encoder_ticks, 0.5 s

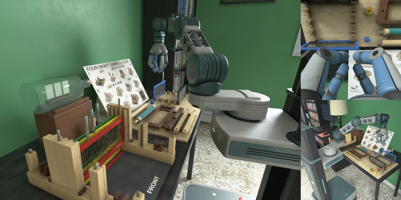R joints -9 74 48 42 -52 89 -48, 483 -379 211, 1 0 -100, 81 58 1, 19, tips 0 -19 158, 19 0 157, 0 20 157, -19 0 157. Torso joints 500. Base. Camera 268 679 388, 23 -92 -33, -97 -25 2
1942,2890,2599,2526,1455,3066,1498,19,0,-19,158,19,0,157,0,20,157,-19,0,157,500,0,0,2048

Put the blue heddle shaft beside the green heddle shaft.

2358,2458,2628,2491,1610,3068,1359,19,0,-19,158,19,0,157,0,20,157,-20,0,157,500,0,0,2048
